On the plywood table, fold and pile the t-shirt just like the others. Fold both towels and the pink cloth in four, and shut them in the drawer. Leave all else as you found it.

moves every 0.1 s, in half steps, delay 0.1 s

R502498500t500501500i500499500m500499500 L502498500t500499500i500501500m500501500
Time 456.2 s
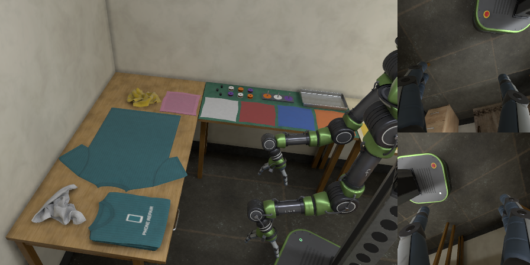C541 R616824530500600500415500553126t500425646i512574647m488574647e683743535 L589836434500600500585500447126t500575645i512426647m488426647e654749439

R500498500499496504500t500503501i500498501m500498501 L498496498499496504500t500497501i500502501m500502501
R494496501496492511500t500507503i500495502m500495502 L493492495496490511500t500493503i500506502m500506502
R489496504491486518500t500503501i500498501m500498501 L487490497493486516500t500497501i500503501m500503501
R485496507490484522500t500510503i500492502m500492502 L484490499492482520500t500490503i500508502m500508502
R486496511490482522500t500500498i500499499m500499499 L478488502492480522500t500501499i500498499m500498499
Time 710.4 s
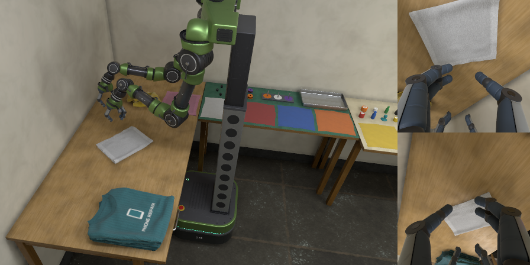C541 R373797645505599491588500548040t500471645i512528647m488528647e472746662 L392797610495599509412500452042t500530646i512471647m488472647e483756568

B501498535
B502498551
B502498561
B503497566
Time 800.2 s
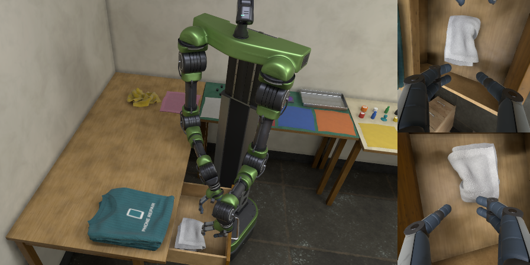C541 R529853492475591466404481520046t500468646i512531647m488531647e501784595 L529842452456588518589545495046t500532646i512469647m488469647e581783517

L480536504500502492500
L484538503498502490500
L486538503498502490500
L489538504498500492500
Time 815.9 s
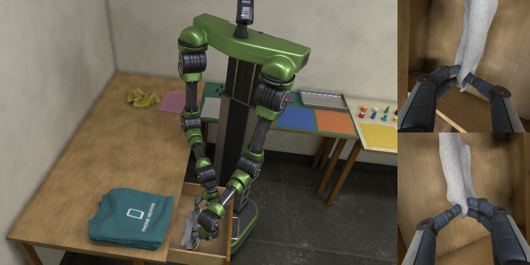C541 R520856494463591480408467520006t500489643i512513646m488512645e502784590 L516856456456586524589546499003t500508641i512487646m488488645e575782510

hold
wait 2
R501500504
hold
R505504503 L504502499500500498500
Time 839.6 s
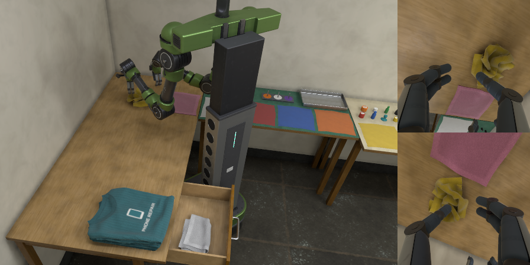C541 R440793710496600508542509410045t500468646i512531646m488531647e529765664 L403793683499600509485491598046t500532646i512469647m488469647e463774605

hold
R502500500 L502500500
R502512500e498512502 L502512500e498512502
R502530500e498530502 L502530500e498530502
R504548499e500546500 L504548499e500546500
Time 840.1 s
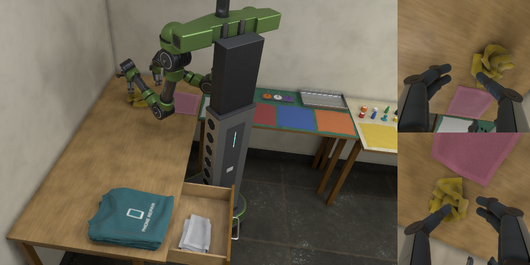C541 R440794710496600508542509410045t500468646i512531646m488531647e529767664 L403794683499600509485491598046t500532646i512469647m488469647e463775606

R504558499e500554500 L504556499e500554500
R504556499e500556500 L504554499e500556500
R504544499e498550502 L502544500e496550503
Re496532503 Le496534503
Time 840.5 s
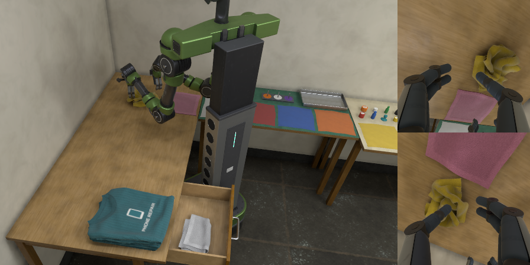C541 R440803710496600508542509410045t500468646i512531646m488531647e529776664 L403803683499600509485491598046t500532646i512469647m488469647e463784605

R502508500
hold
hold
hold
R503504504 L502500502500506500500
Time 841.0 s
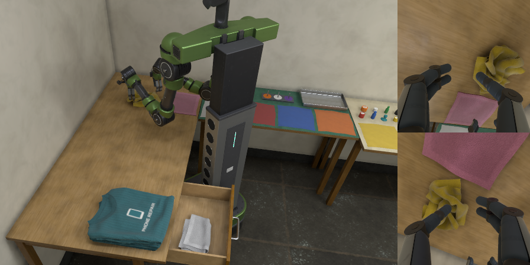C541 R440805710496600508542509410045t500468646i512531646m488531647e529777664 L403805683499600509485491598046t500532646i512469647m488469647e463786606

R504506507 L503500504502510500500i500501500m500501500
R502510512500502500500 L504502507502516500500
R503512514t500501500i500499500m500499500 L502502508504520499500t500499500
R503514516 L502504510504524499500i500501500m500501500
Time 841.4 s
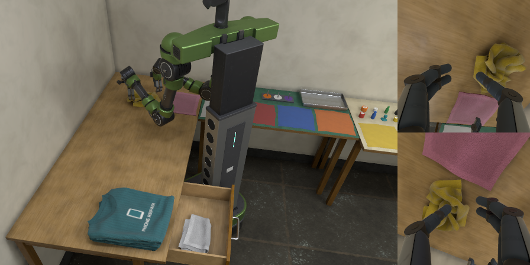C541 R440807712496600508541509409045t500468646i512531646m488531647e529777664 L403806684500600510492490599045t500532646i512470647m488470647e462786606

R503518516500502500500 L502506510504526499500
R502520518t500504499i500497499m500497499 L502508512504530499500t500496499i500503500m500503500
R502520520500504500500t500501500i500499500m500499500 L501508514504532499500t500498500
R502522520t500504500i500497500m500497500 L501510514504534499500t500495499i500503499m500503499
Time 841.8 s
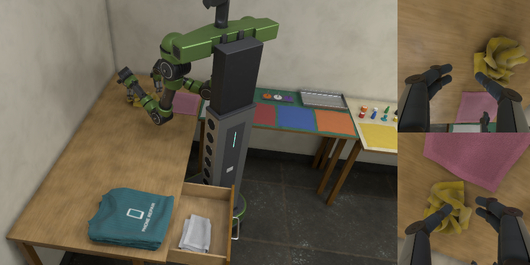C541 R440810714496600508541509409040t500471645i512529646m488529646e529777665 L403807686502599512508488599040t500529645i512472647m488472647e459785608

R502522520500504500500t500499500i500501500m500501500 L501512514506534499500t500500501i500501500m500501500
R502524518t500503500i500498500m500498500 L501516514506536499500t500497500i500503500m500503500
R503526516498504500500t500501500i500500501m500499500 L501518514506538499500t500500501i500499500m500499500
R503528514t500504499i500497500m500497500 L499520515506540499500t500496499i500502500m500502500
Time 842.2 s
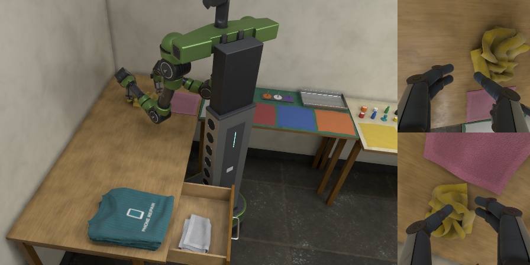C541 R440814717497600508539509408038t500472645i512528646m488528646e528777666 L402809688505599513525486596036t500527646i512474646m488474646e457784609

R503528514500504500500t500500501i500500501m500501500 L501522514506540499500t500499500i500499500m500500501
R502528512500504500500t500499500i500499500m500499500 L499522515506540499500t500496499i500503500m500503500
R504528507 L499522515506540499500t500499500
R503530504 L499524515506540499500t500497499m500503499
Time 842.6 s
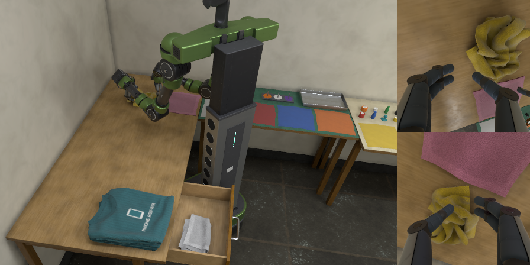C541 R440819720497600507537508407037t500473645i512527647m488526646e528777667 L402814691510598515548482586031t500524645i512475646m488476647e452782613

R502530502500502500500 L501524514506538499500t500501500m500501500
R502530502 L500524512507536496500m500501500
R502528500 L498524513507534494500
R504528499 L498526511509534492500
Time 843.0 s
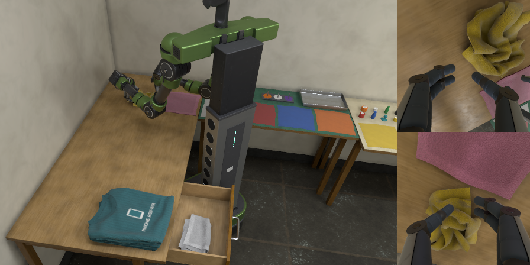C541 R440824720497600507536508407037t500473645i512527647m488526646e528777667 L402818693515598516564478573031t500524645i512476646m488477646e448779616

R504528499 L498528511510532490500
R502526500 L498530511510528488500
R502524500 L498530509510526488500
R502522500 L498528509508524490500
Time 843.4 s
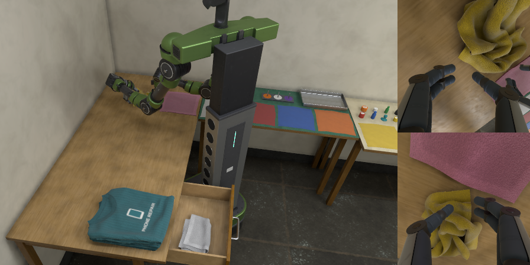C541 R441828720497600507536508407037t500473645i512527647m488526646e529777667 L401822695522596518573471562031t500524645i512476646m488477646e444776619

R502520500 L499526506508522490500
R504518499 L499522506507518493500
R504514499 L499518504507516494500
R502508500
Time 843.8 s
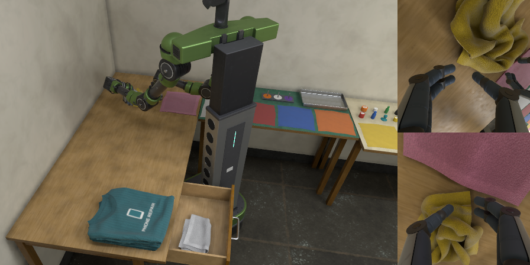C541 R441832720497600507536508407037t500473645i512527647m488526646e529777667 L401827696530593519579464550031t500524645i512476646m488477646e437771623

L502504500502506498500
hold
hold
hold
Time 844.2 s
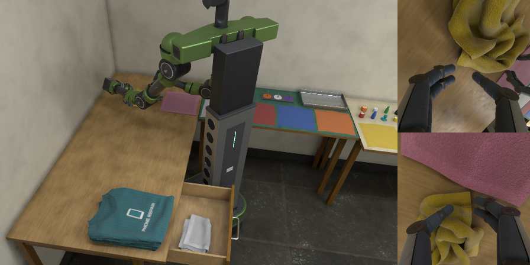C541 R440833720497600507536508407037t500473645i512527647m488526646e529777667 L401828697532593519580463548031t500524645i512476646m488477646e436770624

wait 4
L504496501
hold
hold
hold
R504502499 L502502500
R504504499 L502506500
R504508499 L502510502
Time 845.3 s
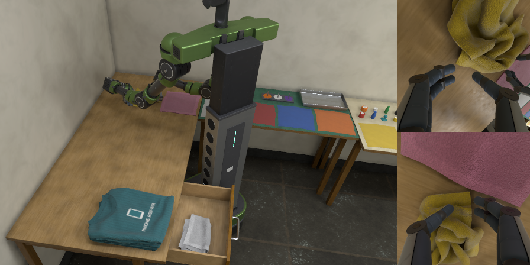C541 R440833720497600507536508407037t500473645i512527647m488526646e529777667 L401828697532593519580463548031t500524645i512476646m488477646e436770624

R502510500 L502514502
R502512500 L503518504
R502514500 L501520504
R502514500 L501520504
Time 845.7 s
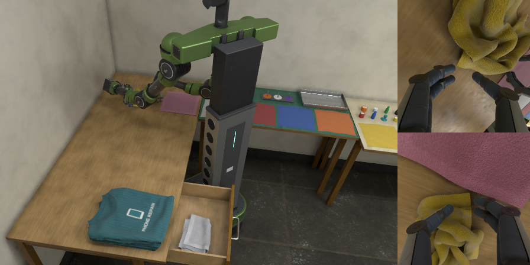C541 R441835720497600507536508407037t500473645i512527647m488526646e529777667 L401831697532593519580463548031t500524645i512476646m488477646e435769625

R502514500 L500520502
R502514500 L502518502
R502512500 L502516502
R502510500 L503514504502500500500
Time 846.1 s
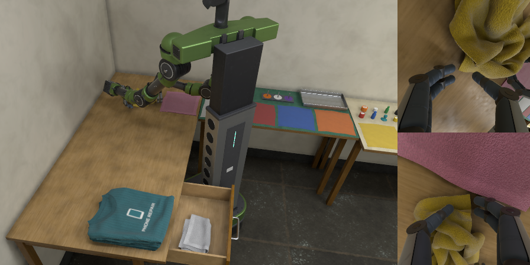C541 R440837720497600507536508407037t500473645i512527647m488526646e529777667 L400834698532593519579463548031t500524645i512476646m488477646e434768626

R502508500 L502512502
R502506500 L505508503
Rt500500501 L507504503
L509500504t500497500i500502500m500502500
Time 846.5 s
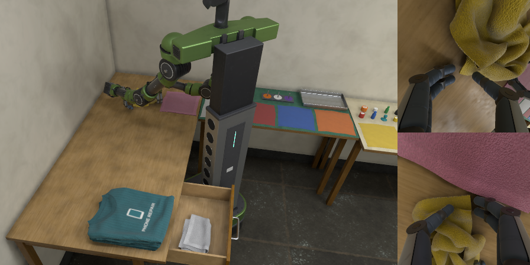C541 R440838720497600508536508407036t500473645i512527647m488526646e528777667 L401836698532593519579462548031t500524645i512476646m488477646e433767627

L511498506t500501500i500499500m500499500
L514498507t500497499i500502499m500503499
Ri500499500 L514498507t500500501i500499500m500500501
Rt500499500 L513498505t500497500i500502500m500502500
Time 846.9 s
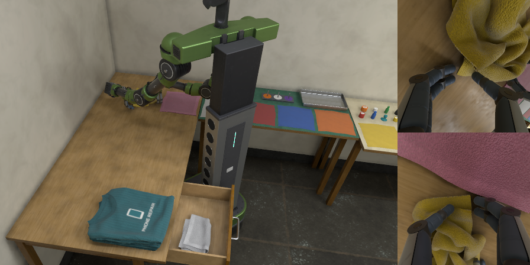C541 R440838720497600508536508407036t500473646i512527647m488526646e528777667 L402837699532593520579462548028t500523645i512477646m488478646e434767627

R504506497 L511498504t500501501i500501501m500499501
Lt500501500
Rt500498501
Rm500501500
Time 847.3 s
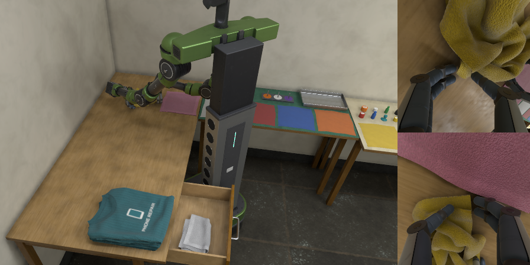C541 R440838720497600508536508407036t500473646i512526646m488526646e528777667 L403837700532593519579462548028t500523645i512478647m488478647e435768627

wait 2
R502506502t500502500i500499500m500499500 L502500500498500502500t500498499i500502499m500503499
R501506504t500508498i500495499m500495499 L502500500497500505500t500494498i500505498m500506498
R501506506500500500500t500515495i500489497m500489497 Lt500498500i500502500m500502500
R501506506t500522491i500483495m500483495 L502498500500500500500t500493498i500506499m500506498
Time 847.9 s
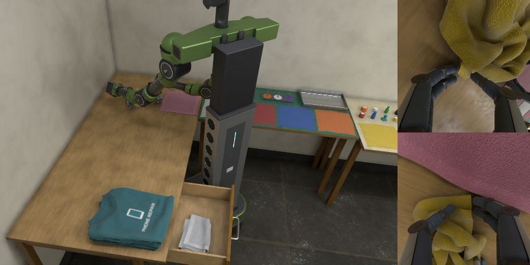C541 R440838721497600508536509407030t500477645i512523646m488523646e528777667 L403837700531593519580464548022t500520644i512481646m488481646e435768627

R503504504t500521492i500484495m500484495 L502498500t500500501i500501501m500502501
R501502504502500502500i500487496m500487496 L502498500504500497500t500497500i500502500m500503500
R501500506t500510497i500490497m500489497 L502496500504500497500t500489496i500509497m500509497
R499502506t500510496i500490497m500488496 L502496498t500479490i500517493m500517493
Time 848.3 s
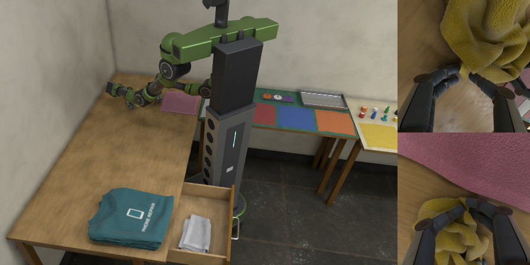C541 R440839722497600509536510407003t500492640i512511643m488513644e528776668 L403837700532593520579462548012t500514644i512485645m488486645e435768627

R499502506504500501500t500511496i500490497m500487496 L502496498501500496500t500481491i500516494m500516494
R499502506504500501500t500512495i500489496 L502498498501500496500i500512496
R501502506505500503500m500486495 L502496500501500496500t500488495i500512496m500510496
R501502506505500503500t500512495i500489496 Lm500511496
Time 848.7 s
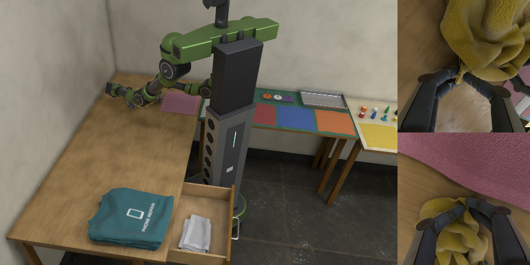C541 R439839722496599511536512407002t500492640i512510644m488514644e528776668 L403837700534592520579461547000t500507640i512491644m488493643e434767627

Rm500485495 L502496500502500498500t500487494i500512495
Rt500513494i500488495 Li500513494
Lt500486493m500512495
Rm500485494
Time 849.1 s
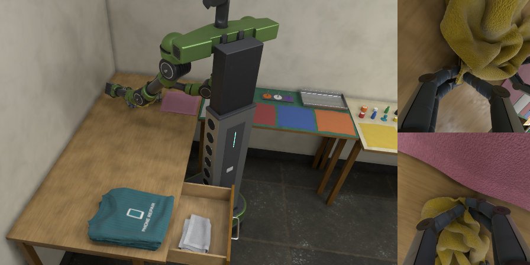C541 R439839723495599512536514408002t500493641i512510644m488513645e528777667 L403836700535591521578459547000t500506641i512491644m488494644e433767627

Ri500488495
hold
hold
Rt500514494
hold
Rm500484494
Rt500514493i500487495
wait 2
R502502502 L502496500
R502492502i500487494e496486503 L502486500e498486502
R502478502e496470503 L504472499e498472502
R502458502m500483493e496454501 L504454499e500456502
R504440499i500487494e498446500 L504440499e500448500
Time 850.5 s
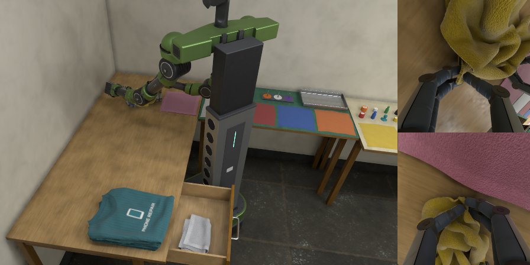C541 R439837723495599512536513408002t500493641i512510645m488513646e528773667 L403834700535591521578459547000t500506641i512491644m488494644e434764627

R504432497t500515493e498444500 L504432499e500446500
R504436497e498444500 L504436497e500444502
R502440500e496442503 L504440497i500514494e498442502
R502440500i500486494e496442503 L502440500e496442503
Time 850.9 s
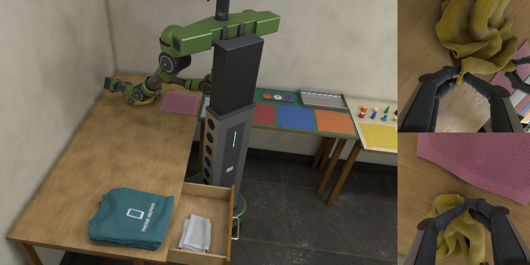C541 R439827723495599513536514408002t500493642i512510645m488513646e528765667 L403824700535591521578459547000t500506641i512491644m488494644e434756627

R502444500e496442503 L502444500e496442503
R502444500e496444503 L502444500e496442503
R504446499m500482493e496444503 L504444499e496442503
R504444499e496442503 L504444499e496442503
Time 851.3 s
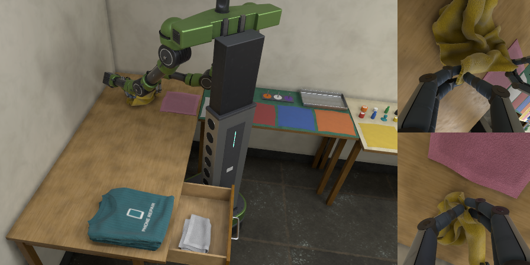C541 R439818723495599513536513408002t500493642i512510645m488513646e528756667 L403815700535591521578459547000t500506641i512492644m488494644e434747627

R504444499e496442503 L504444499e496440503
R502444500t500516492m500482492e496442503 L504444499e497440505
R502444500e496442503 L502444500e496440503
R502446500e495442503 L502446500e496440503
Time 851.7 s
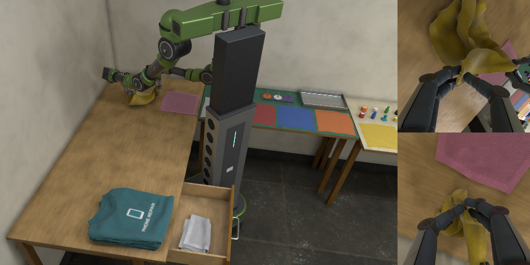C541 R439809723495599513536513408002t500492642i512509645m488513646e528747667 L403806700535591521578459547000t500506641i512492644m488494644e434738627

R502454500e495442503 L502452500e493438506
R502466500e495450503 L504466497e493446506
hold
R504492499
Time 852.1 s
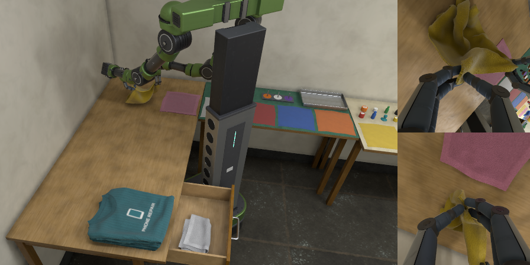C541 R439802723495599513536513408002t500492642i512510645m488513646e528739667 L403799700535591521578459547000t500506641i512492644m488494644e434730627

hold
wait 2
L504496499
hold
hold
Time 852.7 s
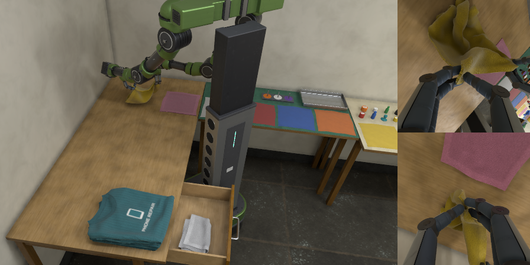C541 R439802723495599513536514408002t500492642i512510645m488513646e528739667 L403799700535591521578459547000t500506641i512492644m488494644e434730627

R502492498 L502492498498496502500
R504488497 L497488495498492502500
R503482495500498500500 L494482491497488505500
R505478495 L492478489497486505500
R503474493500496500500 L491474487495482505500
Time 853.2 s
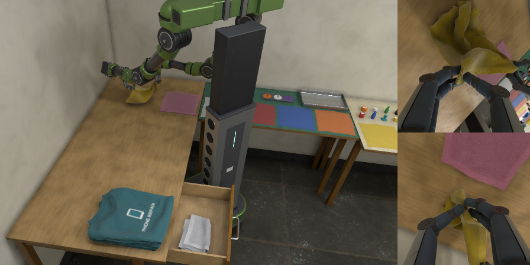C541 R439800723495599513536513408002t500492642i512510645m488513646e529739667 L402798699533592521577461551000t500506641i512492644m488494644e436732624

R503472493 L491474486495480505500
R502470491500496500500 L489470486495478505500
R504466491 L487468484493476506500
R504464491500496498500 L486466482493474506500
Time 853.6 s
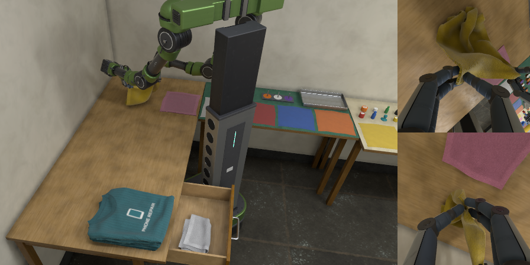C541 R439796722495599512538513408002t500492642i512510645m488513646e530740666 L400794697528593522571465560000t500506641i512492644m488494644e440736620

R504462491498496498500 L484464483493472507500
R504462491 L484464483493472507500
R504460489498496500500 L484462483491472508500
R504460489500496500500 L484462481491470508500t500486493
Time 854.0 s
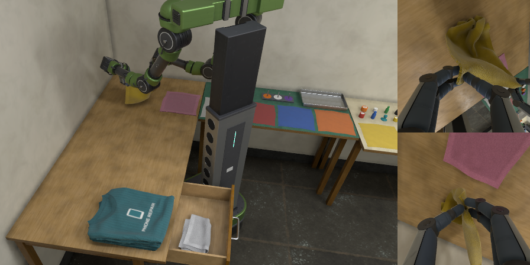C541 R439790720495599511540512409002t500493642i512510645m488513646e530740666 L397788695521595522563470572000t500506641i512492644m488494644e443740617

R504458489500496500500 L482460481491470508500
R504460491500494498500 L482462479491470508500
R504458491 L480460480492470510500m500512495
R506458491500496498500 L480462480492470510500
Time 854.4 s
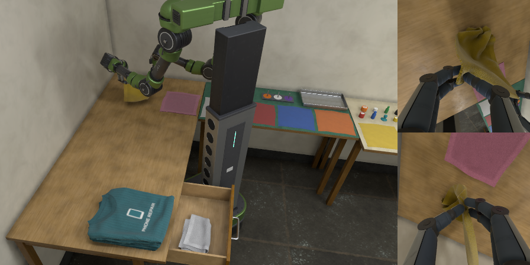C541 R439784718495599511542512410001t500493642i512509645m488513646e530740666 L394782692514597520551476583000t500506641i512492645m488494644e446742614

R507460493498496498500i500486494 L478462480492470510500t500485493
R509462492 L478462480492470510500i500514493m500512494
R509462492498496500500 L480462480491470508500
R509462492500496500500 L480464480491472508500
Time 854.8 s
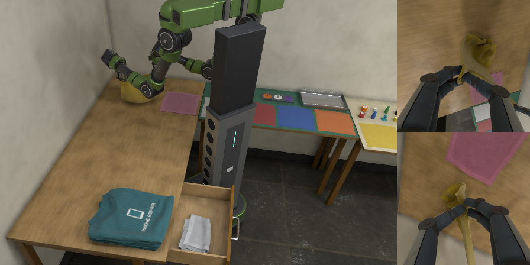C541 R439778717495599510544511411000t500494641i512509645m488512646e529740665 L390777689506598517537482591000t500506641i512493645m488495644e448743612

R509464494500496498500 L480464480491472508500t500484492
R511468496500496498500 L478466482492474510500
R512470498t500515492 L478468482494476509500
R512472498500498498500i500485493 L480472484494478509500
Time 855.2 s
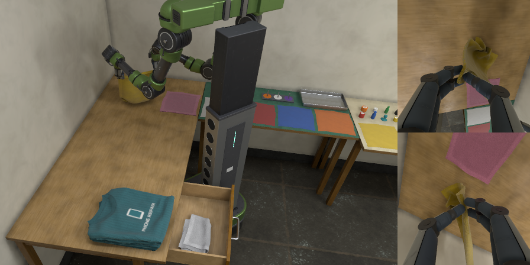C541 R438772715494599509547511412000t500494642i512510645m488512646e529740665 L388772687501599514524486596000t500507642i512493645m488495644e449744612

R512476500502498498500 L480474484493478507500
R515478501502498498500m500483492 L480478484493480507500
R515482503 L479480486493484507500m500512494
R517488505 L481486487495488507500
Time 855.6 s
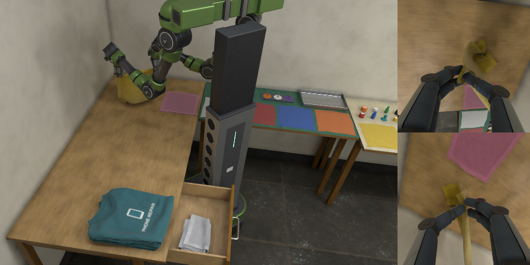C541 R438768714494599509548511413000t500494642i512510646m488512646e528740665 L387768685498599511515489598000t500507642i512493645m488495644e450744612

hold
hold
R518500511
hold
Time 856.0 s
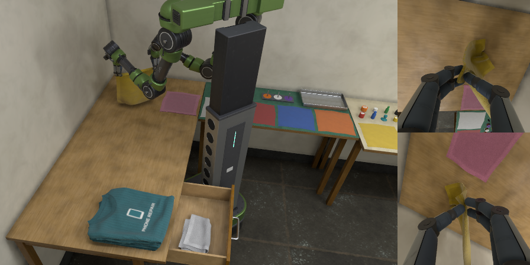C541 R438767713494599509548511413000t500494642i512510646m488512646e528739665 L386767685496599510511491599000t500507642i512494645m488496644e450744612

hold
hold
hold
hold
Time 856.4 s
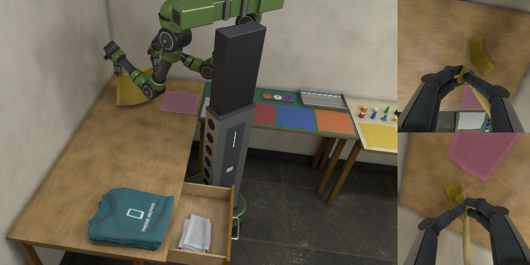C541 R438766713494599509548511413000t500494642i512510646m488512646e528739665 L386767685496599510511491599000t500507642i512494645m488496644e450744612

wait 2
R514502507 L491498494
R509502506 L495498497
R505502503 L500498500
R502500502 L502498502
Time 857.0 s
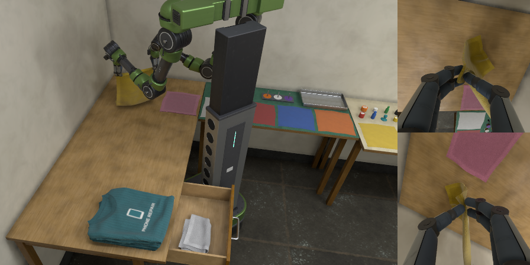C541 R437767713494599509548511413000t500494642i512510646m488512646e527739665 L386767685496599510511491599000t500507642i512493645m488495644e450744612

R500500498500500498500 L507498503
R497500496 L509498502
hold
hold
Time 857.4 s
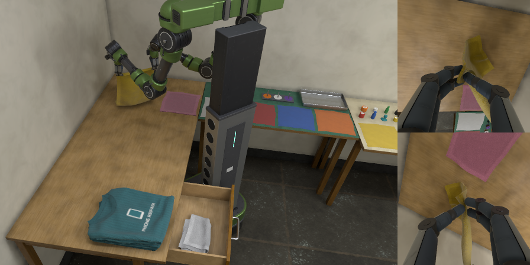C541 R436767712495599509548510413000t500494642i512510646m488512646e526738665 L387766686495599509510491599000t500506641i512493645m488495644e451744612

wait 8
R505498503 L504500501
R507498505 L505500505500502500500 B500500502
R512498510500502500500 L508500511500504500500 B500500504
R517500513500504500500 L511500516 B500500507
